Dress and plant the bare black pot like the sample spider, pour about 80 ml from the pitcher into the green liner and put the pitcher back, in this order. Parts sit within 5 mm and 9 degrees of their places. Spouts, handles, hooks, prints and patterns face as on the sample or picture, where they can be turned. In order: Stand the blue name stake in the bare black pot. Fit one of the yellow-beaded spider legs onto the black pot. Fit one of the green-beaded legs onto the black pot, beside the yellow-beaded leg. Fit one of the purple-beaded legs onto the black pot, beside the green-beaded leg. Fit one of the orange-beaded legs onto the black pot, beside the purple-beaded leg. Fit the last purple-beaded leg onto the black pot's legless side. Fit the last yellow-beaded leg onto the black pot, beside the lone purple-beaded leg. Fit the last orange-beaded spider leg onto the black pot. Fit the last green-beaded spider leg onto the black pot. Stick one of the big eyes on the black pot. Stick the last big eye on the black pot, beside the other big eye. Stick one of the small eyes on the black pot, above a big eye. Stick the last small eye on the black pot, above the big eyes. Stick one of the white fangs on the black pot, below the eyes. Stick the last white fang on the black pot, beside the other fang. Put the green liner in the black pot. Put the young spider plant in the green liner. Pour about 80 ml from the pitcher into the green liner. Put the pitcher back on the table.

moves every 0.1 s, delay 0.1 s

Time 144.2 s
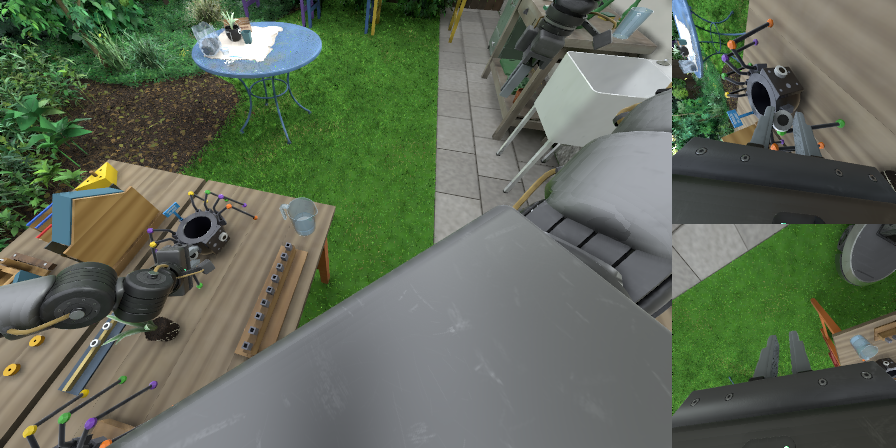C558 R606577396488599506455500411016e606496326 L400645315482570569498570429027e356564243

L518535523503501520500e546517560
L512533522503501520500e551514556
L506530521503500518500e547517543
L500526518502500515500e538518529
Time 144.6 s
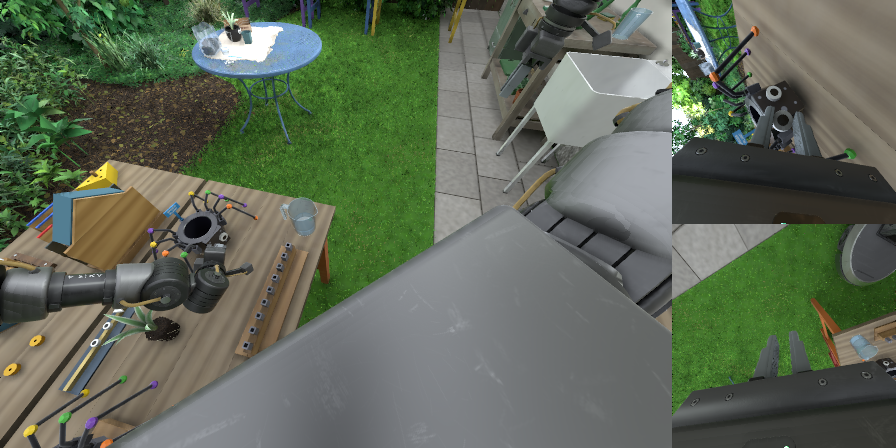C558 R606577396488599506455500411016e606496326 L409660326465558573475570433027e374573266

L494518513501500509500e526509518
L491510509500500505500e515502511
L492504504
hold
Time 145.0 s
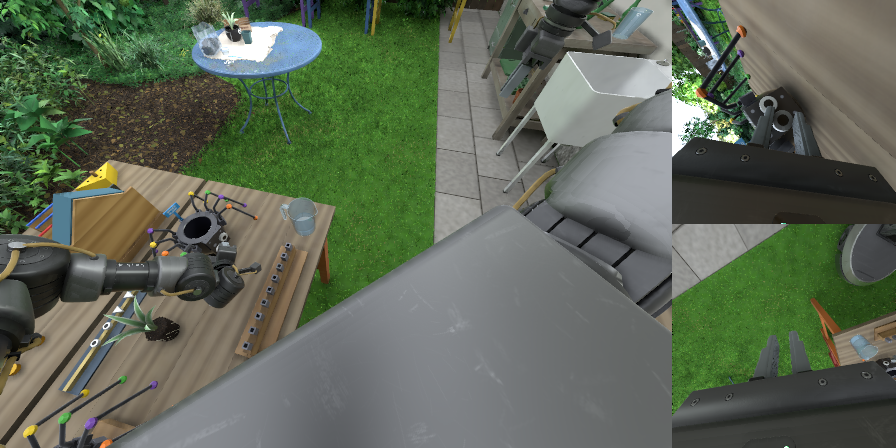C558 R606577396488599506455500411016e606496326 L407667331458552574467567434027e385577275

hold
hold
L500500500
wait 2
L494501504500500499500
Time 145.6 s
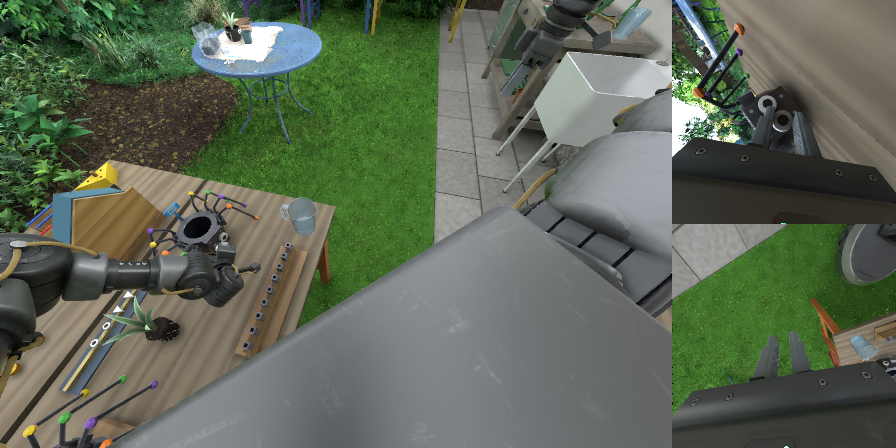C558 R606577396488599506455500411016e606496326 L406667331458552574467567433027e386577275

L489502507
L487501507
L490501505
L492500503
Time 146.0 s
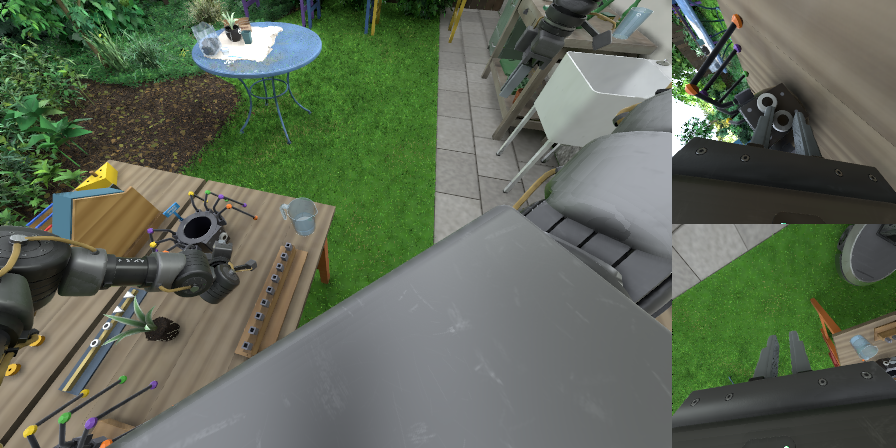C558 R606577396488599506455500411016e606496326 L403667333458553574468567434027e386575277

L495500502
hold
hold
hold
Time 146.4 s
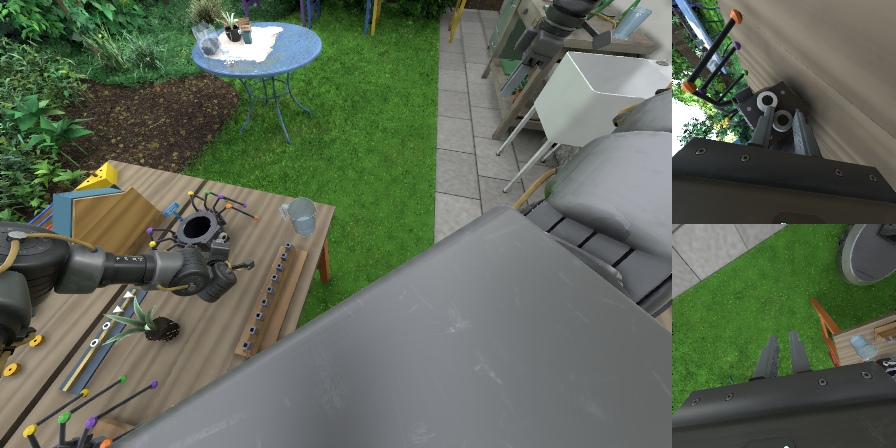C558 R606577396488599506455500411016e605496326 L401667334458553574467567434027e386573277

hold
L497500501500499500509
hold
hold
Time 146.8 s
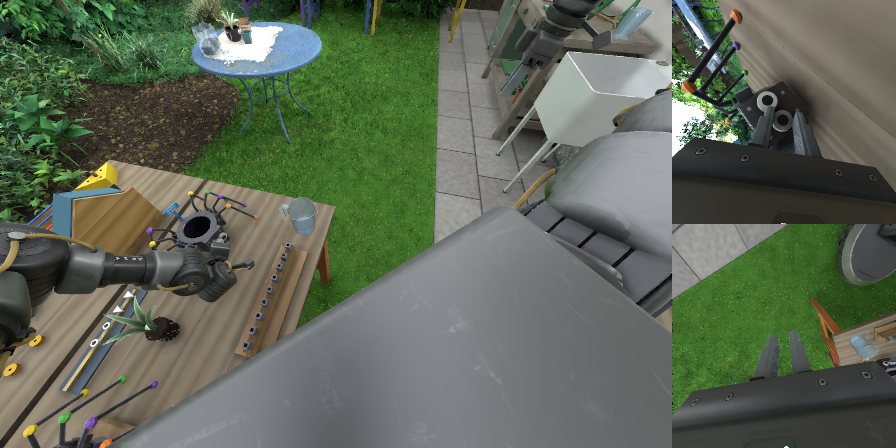C558 R606577396488599506455500411016e606496326 L401667334458553574468567433027e386573277

L497500501500500500514
hold
hold
hold
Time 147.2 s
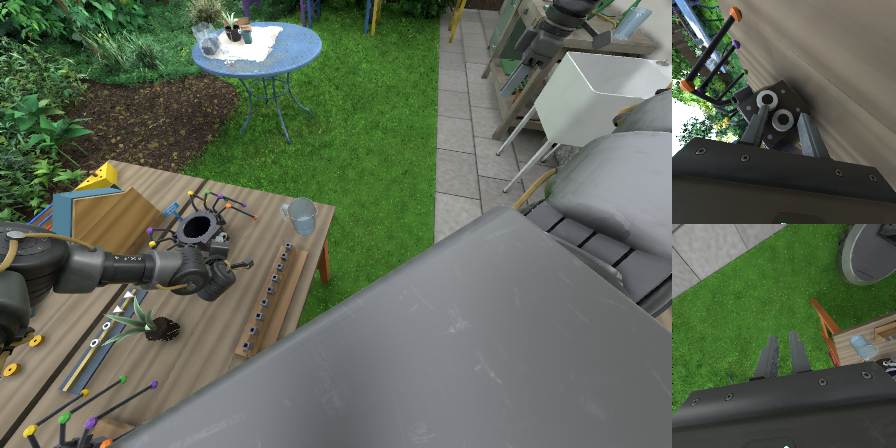C558 R606577396488599506455500411016e606496326 L401667335458553574468567433041e386573277

hold
hold
L499500500
L500500499
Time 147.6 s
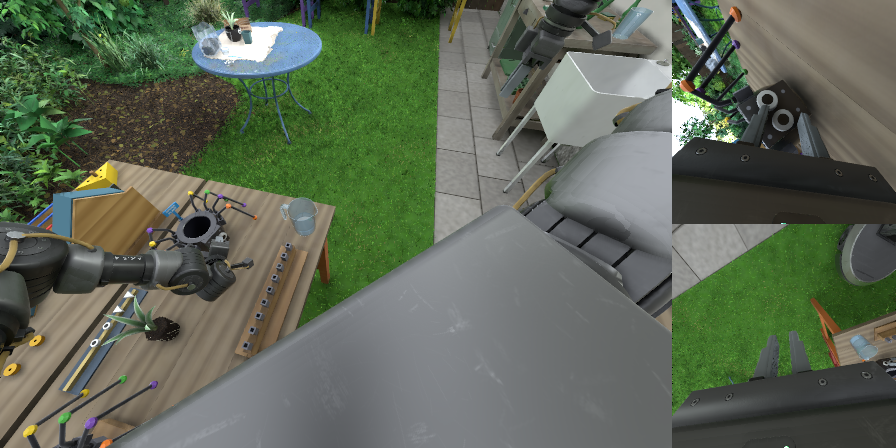C558 R606577396488599506455500411016e606496326 L400667335458553574468567433041e386573277

L505500497
L511499494
L515497490500500499500
L515492486499499497500
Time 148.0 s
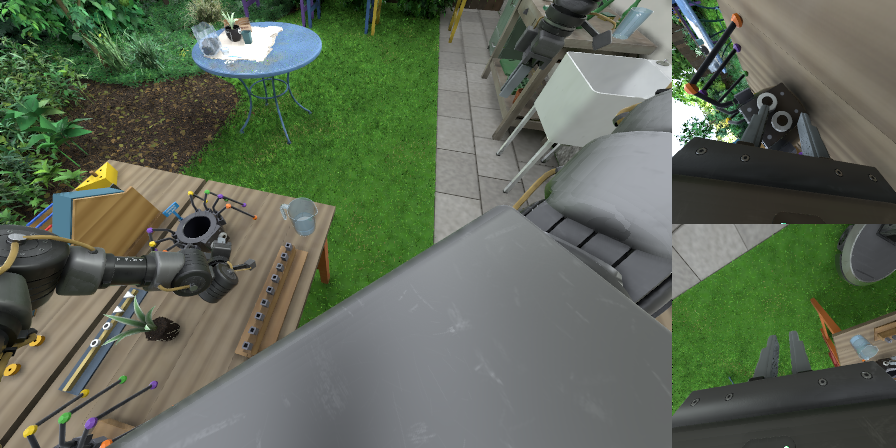C558 R606577396488599506455500411016e606496326 L402667334458553574468567433041e386574277

L508485482498498493500
L500478480497497488500
L490474478496497484500
L485471477495496481497e454480457
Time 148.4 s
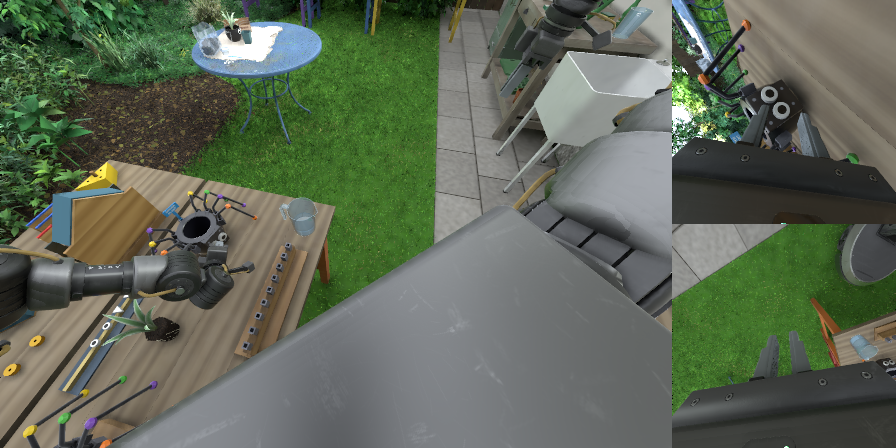C558 R606577396488599506455500411016e606496326 L405661326463560571478568430041e378574270

L479469474494495480500
L475468472494495480500
L471467471495495480500
L468467469495495479497
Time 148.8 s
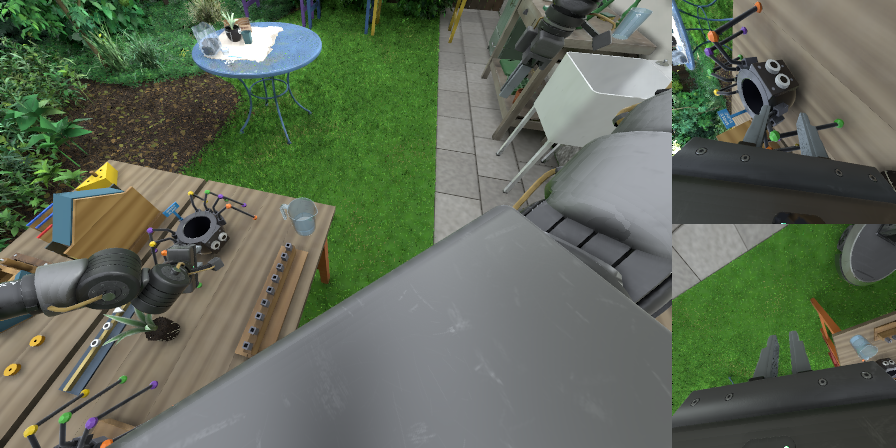C558 R606577396488599506455500411016e606497326 L399651317474572565497566425038e361565253

L465470467495494479500
L462471465495494480497e475470428
L460473464495494480500e482473427
L460476464495494480497
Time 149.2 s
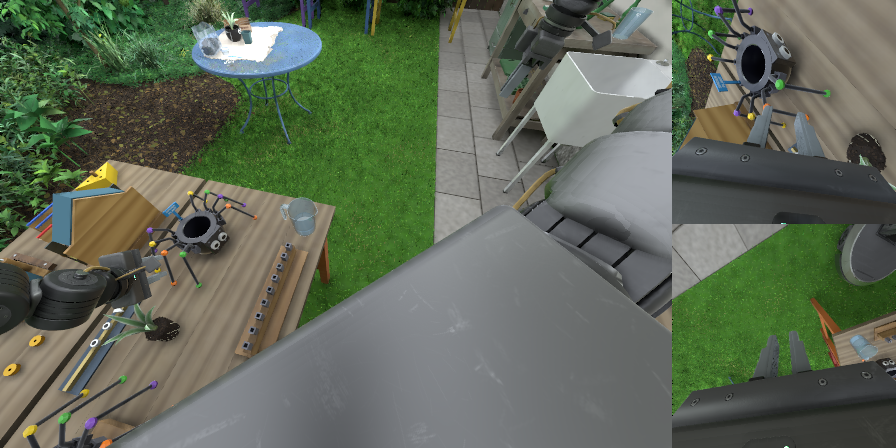C558 R606577396488599506455500411016e606496326 L385638305490581558520559422032e349553226

L458479464496494480500
L457484464496493481497
L456488463496493480500
L457493464496493480500
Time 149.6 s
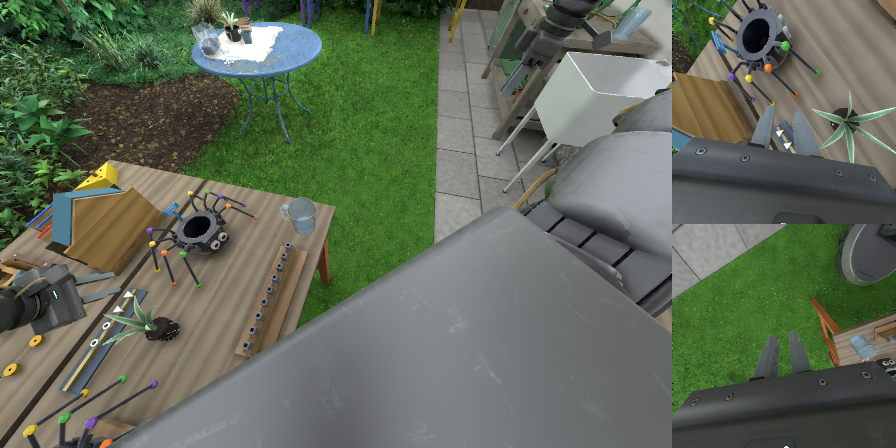C558 R606577396488599506455500411016e606496326 L367629289510584553544544422026e346547199

L458500465496493480500
L459506467496493480500
L462514470497493480500
L465522473497493480500
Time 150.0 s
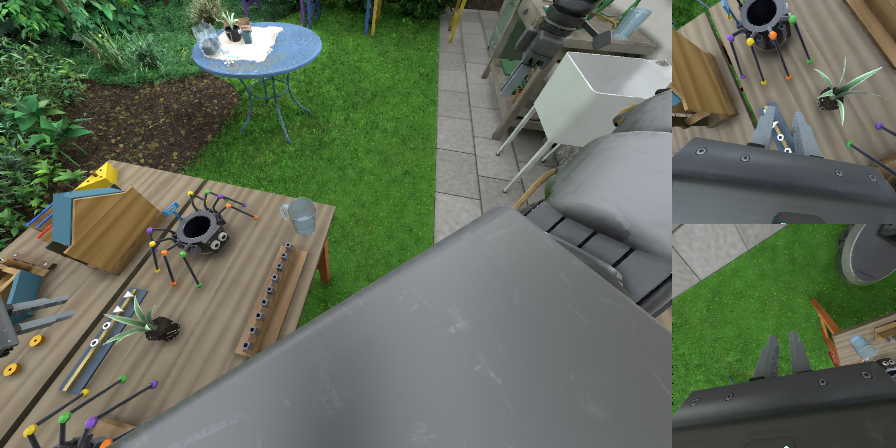C558 R606577396488599506455500411016e606496326 L351630275528582551561526425026e347549184

L469533476498493480500e497510512
L473542480498493482500e497517520
L479550484498494486500
L485553489499496490500
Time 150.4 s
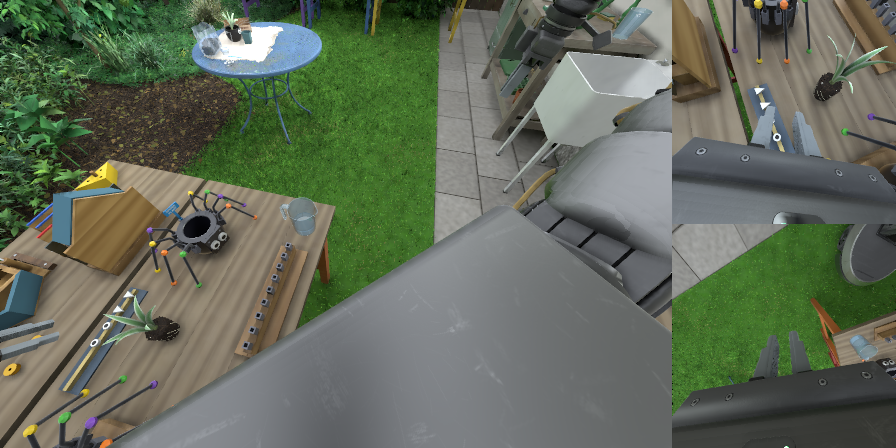C558 R606577396488599506455500411016e606496326 L340641267542575552571509430026e347553187

L491551493500498494500
L495545497500498497500
L498533499
L500521500
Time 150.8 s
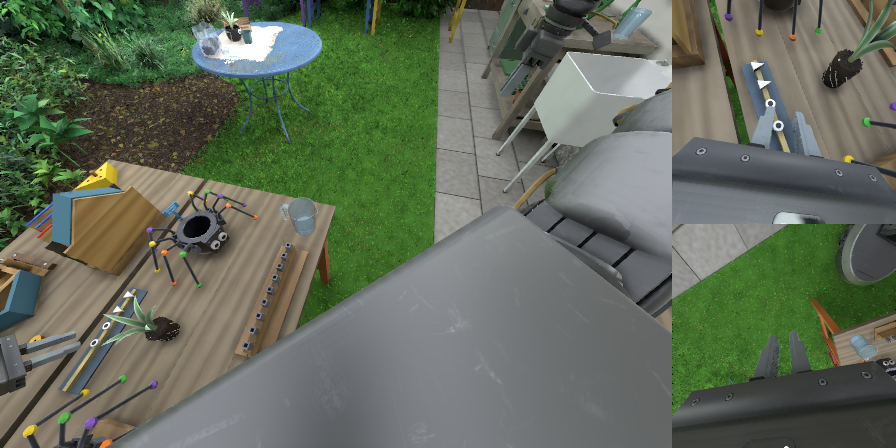C558 R606576396488599506455500411016e606496326 L335662264548570553574500433026e347566197

L500510500
L500504500500500500500
hold
hold
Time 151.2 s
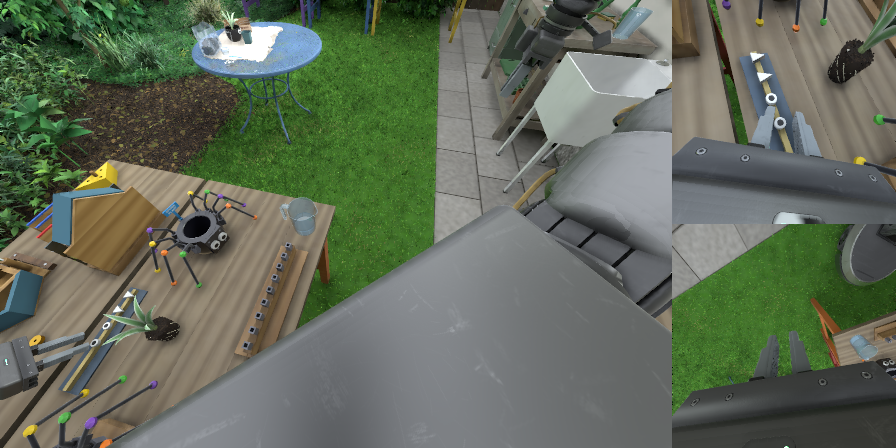C558 R606577396488599506455500411016e606496326 L335666264547570553575500433026e348571199

hold
L500502500
L501506501
L501512501
L501515501
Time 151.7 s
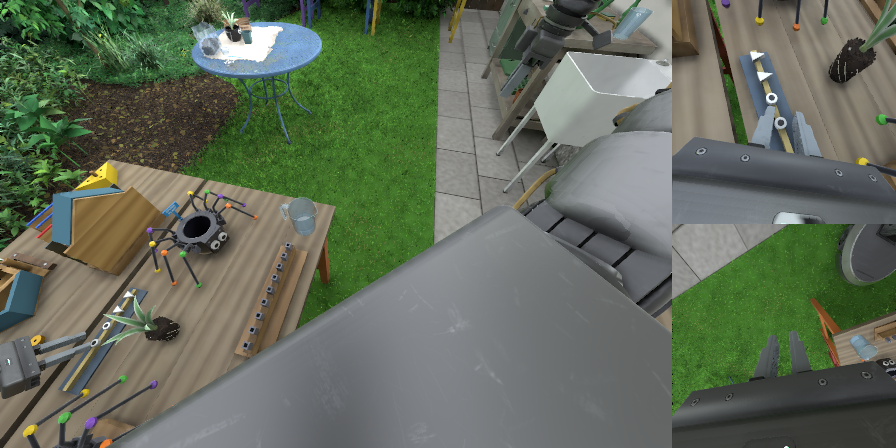C558 R606577396488599506455500411016e606496326 L335667264547570553574500433026e348572200

L500514500
L500511500
hold
hold
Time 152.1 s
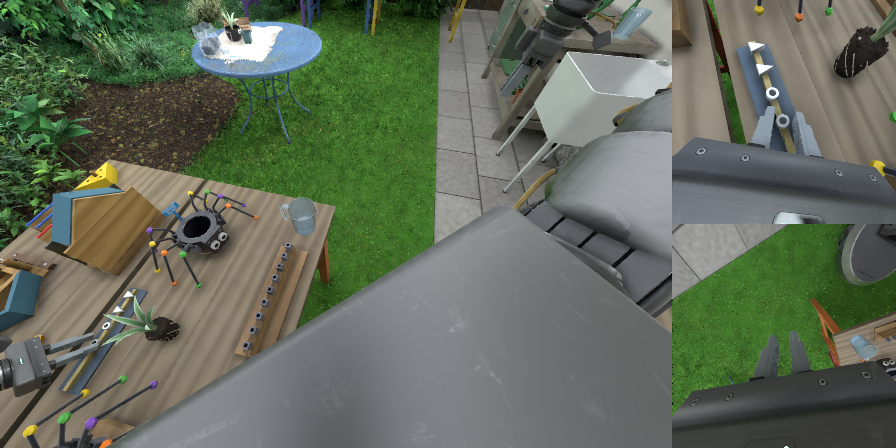C558 R606577396488599506455500411016e606496326 L336672264548570553574500433026e349576202

hold
L500500500500500501483
hold
hold
hold
